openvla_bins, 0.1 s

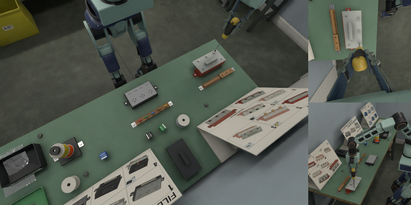R 345 -339 649, -5 34 94, -70 -68 21, 31. Base. Camera 701, 5 -33 -94

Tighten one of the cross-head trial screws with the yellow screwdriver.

128 128 128 130 114 88 45 128 128 128
